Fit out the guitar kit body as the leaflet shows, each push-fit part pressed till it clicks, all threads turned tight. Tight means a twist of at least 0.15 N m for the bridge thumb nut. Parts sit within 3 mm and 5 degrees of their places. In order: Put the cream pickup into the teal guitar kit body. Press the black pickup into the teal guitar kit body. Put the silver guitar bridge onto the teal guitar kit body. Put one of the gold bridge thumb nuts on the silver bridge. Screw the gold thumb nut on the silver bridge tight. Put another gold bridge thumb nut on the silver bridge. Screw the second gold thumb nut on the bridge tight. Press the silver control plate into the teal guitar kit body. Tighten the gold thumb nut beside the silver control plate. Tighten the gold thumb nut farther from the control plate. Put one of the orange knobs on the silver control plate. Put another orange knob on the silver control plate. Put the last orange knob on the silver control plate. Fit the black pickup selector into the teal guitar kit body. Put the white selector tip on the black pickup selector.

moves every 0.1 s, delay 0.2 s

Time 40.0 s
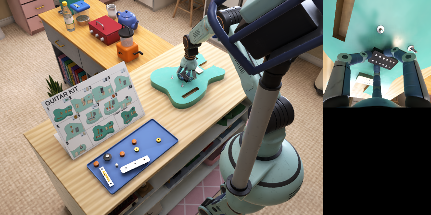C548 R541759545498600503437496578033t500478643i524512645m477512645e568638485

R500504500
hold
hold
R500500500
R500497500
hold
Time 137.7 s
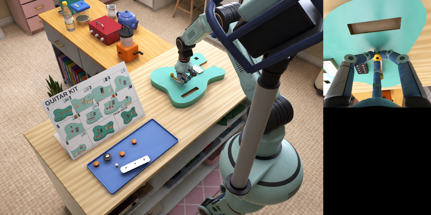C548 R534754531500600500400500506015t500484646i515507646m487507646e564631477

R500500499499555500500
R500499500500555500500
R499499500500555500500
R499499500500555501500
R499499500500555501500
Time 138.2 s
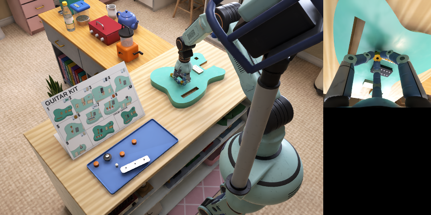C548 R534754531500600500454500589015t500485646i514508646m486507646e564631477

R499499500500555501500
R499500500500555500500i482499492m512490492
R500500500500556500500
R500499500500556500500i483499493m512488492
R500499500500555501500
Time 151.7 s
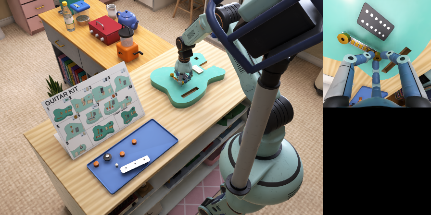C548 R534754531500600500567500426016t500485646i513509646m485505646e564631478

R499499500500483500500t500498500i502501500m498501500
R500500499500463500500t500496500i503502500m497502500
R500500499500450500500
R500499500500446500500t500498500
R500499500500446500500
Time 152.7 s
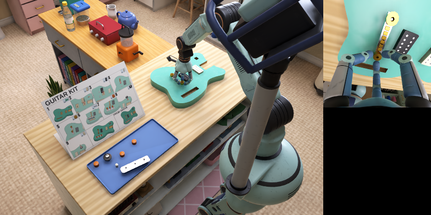C548 R534754531500600500584500554024t500480646i517511646m481509647e564630477

R501500500500446500500i501500500
R501500500500446500500
R500500500500445499500
R500500500500445499500
R500500500500445500500
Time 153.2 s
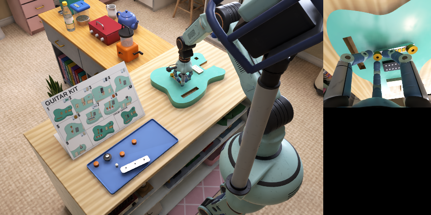C548 R534754531500600500497500600026t500479646i518511647m482510647e564630477

R500500501500445500500
R500500501501446500500
R500500500501445500500
R500500500500445499500
R500500501500445499500
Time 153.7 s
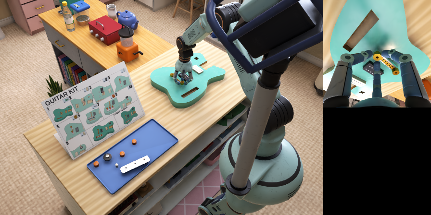C548 R534754531499600501413499549026t500479646i518511647m482510647e564630477

R500500501500446500500
R500500500500446500500
R500500500501445499500
R499500500501446499500
R499500500500446500500
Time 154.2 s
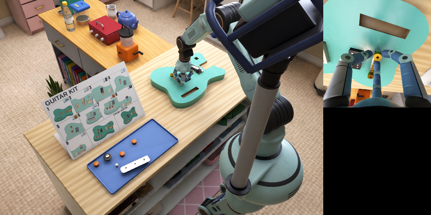C548 R534754531500600500413500450026t500479646i518511647m482510647e564630477

R500501500500446500500
R500501500500446499500
R500501499500445499500
R499501500500457500500
R500501500500479500500
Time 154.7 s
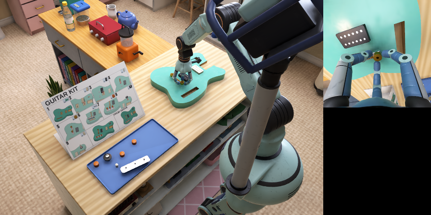C548 R534754531500600500498500400026t500479646i518511647m482510647e564631477

R500500500
hold
hold
Rt500504500i496497500m504498500
hold
Rt500504500i496497500m505498500
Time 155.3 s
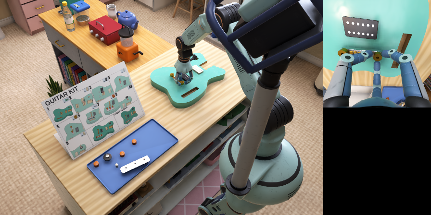C548 R534754531500600500526500403026t500479646i518511647m482510647e564631478

Rt500504501i499500500m505498500
Rt500504501m501500500
Rt500500499i497499499m503499499
Rt500503497i491495496m508495496
Rt500507496i486492493m513492493
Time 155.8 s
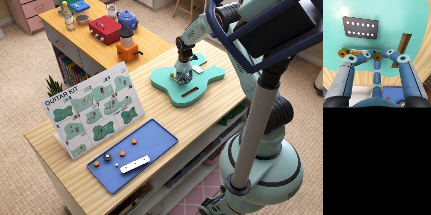C548 R534754531500600500526500403019t500484647i516510647m485509648e564631477

Rt500510495i485491491m515491491
Ri486491492
R500500501501512500500
R500500501500534501500
R501499501500550501500m514492492
R501499501500556500500
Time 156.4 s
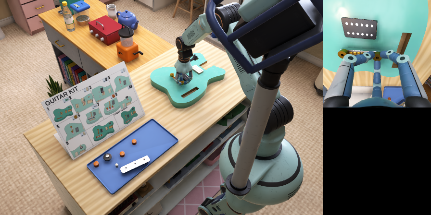C548 R534754531500600500519500402016t500485646i515508646m486508646e564631477

R501500500500555500500
R501500500500556500500
R501499500500555501500
R501499500499556501500
R501500500499555500500i485494493m510487493
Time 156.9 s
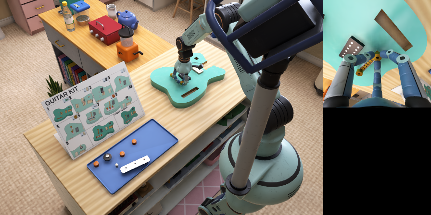C548 R534754531500600501429500430016t500485646i515508646m487508646e564631477

R501500500500556500500
R501499499500556500500
R501500499500555501500
R500500499499555501500
R500500499499555500500
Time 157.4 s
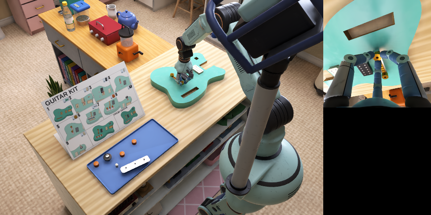C548 R534754531500600501404500526015t500484646i514508646m488509646e564630477

R500500499499556500500i487493493m510487493
R500499499500555500500
R500499499500555500500
R500500499500555501500
R500500499500556501500
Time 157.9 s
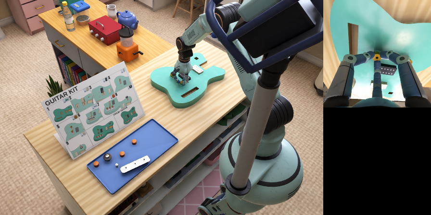C548 R534754531500600500473500596015t500484646i514508646m487508647e564631477

R500500499500555500500t500509496i487498495m511489493
R500500499499556500500t500510496i486498494m513489492
R500500499499555501500
R500500499500554501500
R500500499500555500500
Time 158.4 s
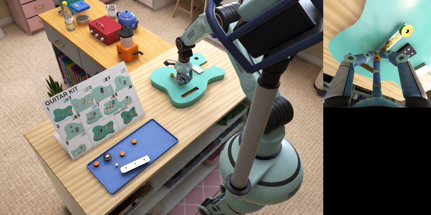C548 R534754531500600500570500571015t500485646i514506646m485507647e564631477

R500500499500556500500
R500500499500555500500
R499500499500555501500
R499500500500556501500
R499500500500543500500
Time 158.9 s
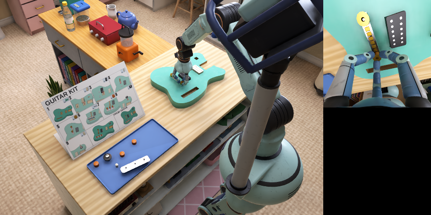C548 R534754531500600500597500477015t500485646i514506646m485507647e564631477

R499500500500520500500
hold
R499500499500500500500
hold
hold
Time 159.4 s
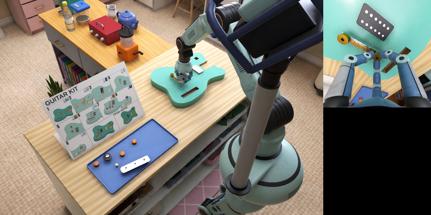C548 R534754531500600500567500426015t500485646i514507646m485508647e564631477

R499500500500497500500t500505498i493499497m507494496
R499500500500491500500t500499500i499500500m501500500
R499499499500474500500t500498500i502501500m498501500
R499499499500457500500t500496500i504502500m497502500
R499499499500450500500t500497500
R500499500500448500500t500498500
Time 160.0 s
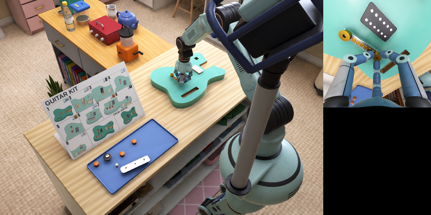C548 R534754531500600500579500439018t500483647i515508647m484508647e564631477

R500499500500448500500
R500500500501448500500m499501500
R500500500501448500500t500499500i501501500
R500500500500449499500m500501499
R500500500500449499500t500499500
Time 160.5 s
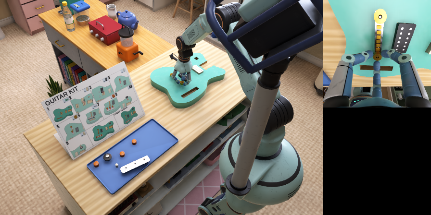C548 R534754531499600500595500530024t500480646i518509647m481510647e564630477

R501500500500448500500
R501500500500449500500
R501500500500449500500
R500500500500449499500
R500500500500448499500
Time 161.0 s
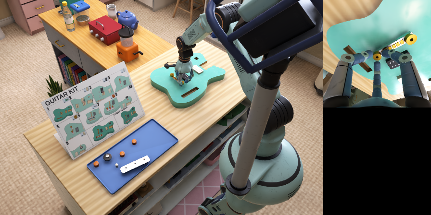C548 R534754531500600500529500596026t500479646i519510647m481511646e564630477

R500500500500448500500
R500500500500449500500
R500500500501449500500
R500501501501449500500
R500501501500448499500
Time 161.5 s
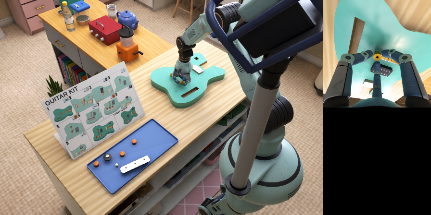C548 R534754531500600500438500579026t500479646i519510647m481511646e564630477

R500501500500452499500
R500501500500469500500
hold
R500500500
hold
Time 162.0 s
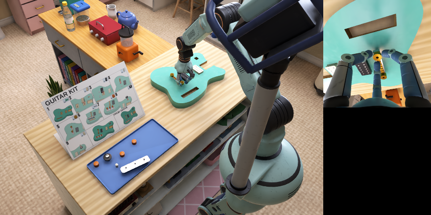C548 R534754531500600500400500507026t500479646i519510647m481511646e564630477

Rt500504500i496498500m504498500
hold
Rt500505500i496498500
Rt500505500m504498500
Rt500499500i500500499m504498500
Rt500501499i497499499m501499499
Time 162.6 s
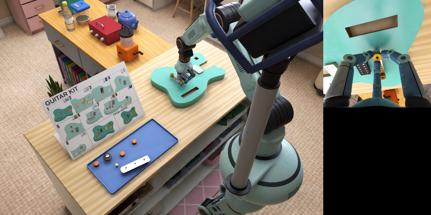C548 R534754531499600500400499506019t500483647i516509647m485509646e564630477

Rt500506497i492496496m505497497
Rt500509496i488493495m509495495
R500500500500503500500
R500500500500520500500i490494495
R500500500500538500500t500508497m509494495
R500500500500547500500i489495494
R500500500500549500500t500509496i487494494m511493494
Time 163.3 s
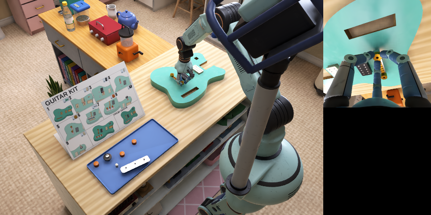C548 R534754531500600500402500518016t500484646i515508647m486509646e564630477

R500500500500549501500t500511495i486493493m512492493
R500500500500548501500
R500499500499548500500
R500499500499549500500t500510495
R500500500500549501500
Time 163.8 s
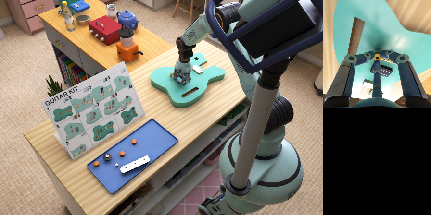C548 R534754531500600501453499588016t500485646i515508646m486508646e564630477

R500500500500549501500
R500500500500549500500i484498493m511490493
R499499500500549500500
R500499500500549500500i484500493m511489493
R500500500500549500500
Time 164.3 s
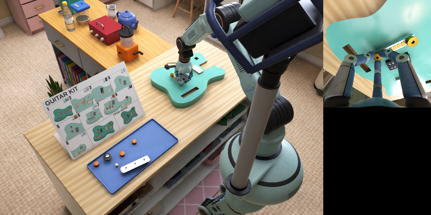C548 R534754531500600500541500591015t500485646i516504646m487510646e564631477

R500500500500549500500i483501493m510488492
R500499500500546501500
R500500500500529501500i482503494m509486493
R500500500500511500500
Ri481505493m508483493
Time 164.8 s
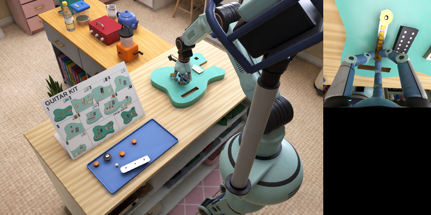C548 R534754531500600500597500525016t500486646i516503646m487511646e564630477

hold
R501500500500499500500t500507497i488499495m509490495
R501501500500495500500t500502499i498496499m504500499
R500501500500492500500t500499500i502497500m501507501
R500501500500490500500t500497500i504498500m499508501
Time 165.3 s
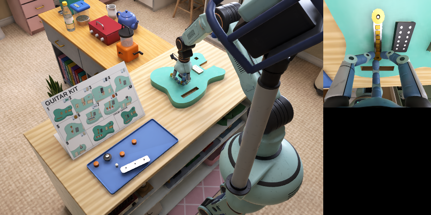C548 R534754531500600500599500516015t500485646i513510647m485505646e564630477

R500501501500488500500t500495500i505499499m496506500
R500501500500488500500t500493500i506501499m494505500
R500501500500488500500i504503500m496501500
R500501500500489500500i502503500m498500500
R500501500500489500500i500503500
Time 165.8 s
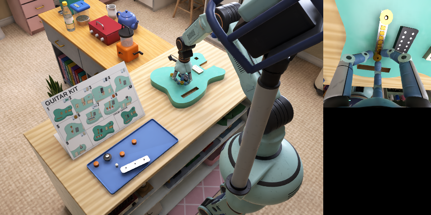C548 R534755531500600500594500535026t500480646i519508646m482513646e564631477

R500501500500488500500i499502500m500499500
R500500500500489500500
R500500500500494500500
R500500500500498500500
hold
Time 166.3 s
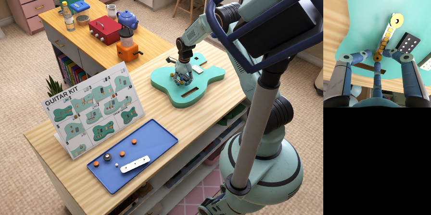C548 R534755531499600500584500554031t500477646i521512646m480513646e564631478

hold
Rt500504500i496498500m504497500
hold
Rt500504500i496498500m504497500
Rt500504500i496498500m504497500
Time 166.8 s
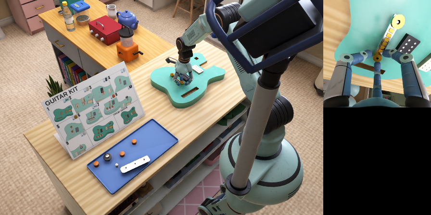C548 R534755531499600500583500556027t500478646i519511646m482511647e564631478

Rt500504500i496498500m504497500
Rt500504500i496497500m504497500
Rt500504501i501500500m500500499
Rt500508496i488493493m512493493
Rt500517490i477486484m524487484
Rt500523484i469481476m531482476
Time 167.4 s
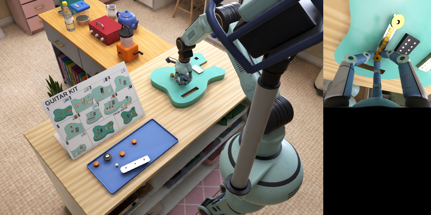C548 R534755531499600500583500556018t500484647i516509647m485509647e564631478

Rt500522486m530482477
Ri472481478
hold
Rt500517491i479484485m524486484
Rt500515492i481485487m521488486
hold
R500499499500501500500t500518490i478484484m524486484
R500499499500508500500t500520488i475482481m527484481
R500500500500515500500t500523486i473481478m529483478
R499499500500518500500
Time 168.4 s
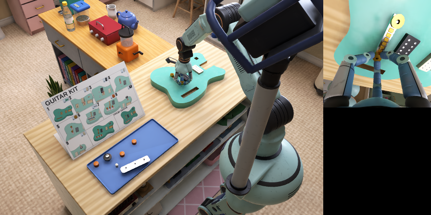C548 R534755531500600500584500555015t500485646i513509646m487508646e564631478

R499499500500518500500t500520488i474484481m525483481
R499499500500517500500t500521487i472484479m525481480
R499499500500517500500t500522486i470484478m525479479
R499499501500517500500i469486478
R499499501500515500500m523477479
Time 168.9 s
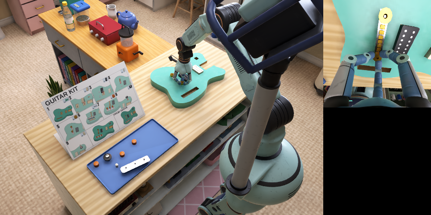C548 R534755531500600500596500527014t500485645i515506646m490510645e564631478

R499499501500510500500
Ri467489478m520474480
hold
Ri467491478m519473480
R499499501501501500500
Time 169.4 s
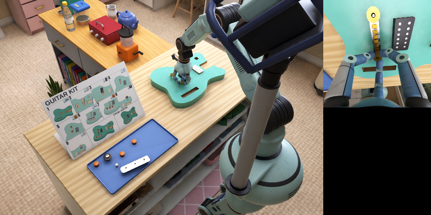C548 R534755531500600500600500507014t500485645i516504646m492512645e564631478

R499499501501506500500i466491478m518472480
R499499501500512501500
R499499502500514501500t501523486i466492477m518470479
R499499502500515500500
R499499501500514500500t501523486i466493478m518469479
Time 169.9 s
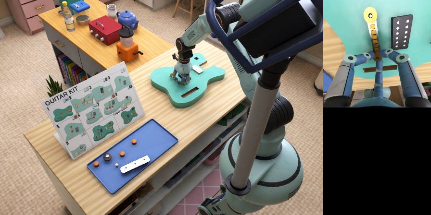C548 R534755531500600500600500499014t500485645i516504646m492512645e564631478

R499499501500512500500
R499499502500508500500t501523486i465494478m517468478
Rt501522486i464494477m521476479
Rt500518489i469488478m525500486
Ri478487482
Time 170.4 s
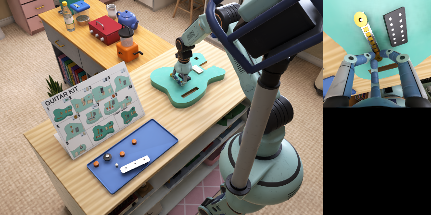C548 R533755532500600501598501478010t500489643i512508646m490491640e563631478

Rt500513492i486485487m522503489
Ri486485487m523502489
Rt500513491i485485486m524502487
Rt500512492m525501486
hold
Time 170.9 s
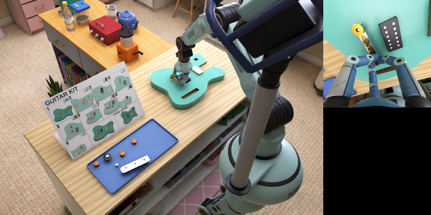C548 R534755532500600501597500477001t500495641i500507640m491490639e564631478

Ri484487485m523498486
R500500495t500506496i490491491m518500491
R500497495t500493502i505499501m504508501
R500494496t500483505i518504506m490516506
R500493497t500482505i520508506m486518507
R500493499i517506505
R500495501i508503502m491510503
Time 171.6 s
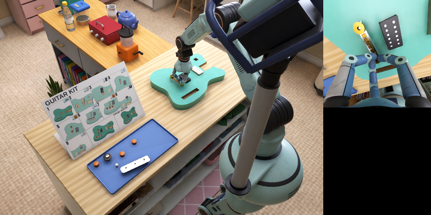C548 R534753531500600500597500477011t500485644i509508644m487497642e564630477

R500497501m499508501
Rm502505500
Rt500501500m503502500
hold
hold
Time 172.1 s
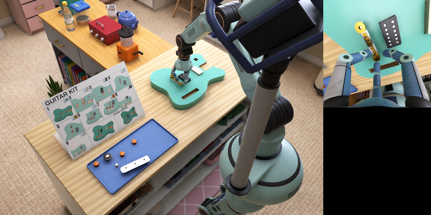C548 R534751531500600500597500477032t500476646i521512647m479512647e564629476

R500500500500493500500
R500500500500486500500
R500500499500483500500
R500500499500482500500
R500500500500482500500
R500500500500482500500
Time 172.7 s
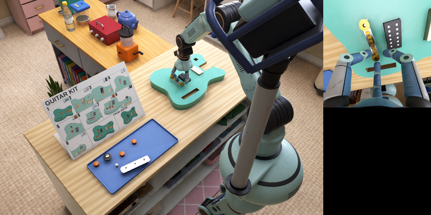C548 R534751531500600500600500494031t500477646i521512647m480512647e564629476

R501500500500482500500
R501500500500482500500
R500500500500482500500
R500500500500482500500
R500500500500482500500
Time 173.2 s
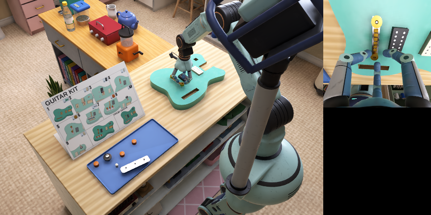C548 R534751531500600500596500528031t500477646i521512647m480512647e565629476

R500500500500483500500
R500500500500489500500
hold
hold
hold
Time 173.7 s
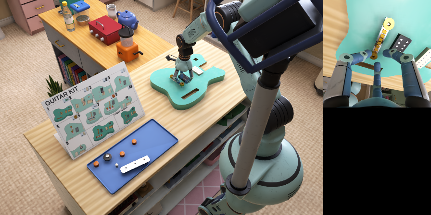C548 R534751531500600500583500555031t500477646i521512647m480512647e565629476

R500501500
R500506500
R500510500
R500509500
R500505500
R500503500
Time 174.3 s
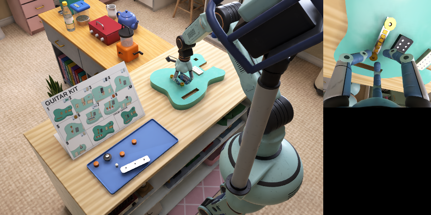C548 R534754531500600500583500555031t500477646i521512647m480512647e564630477

hold
hold
hold
Rt500504500i496497500m504497500
hold
Rt500504500i495497500m504497500
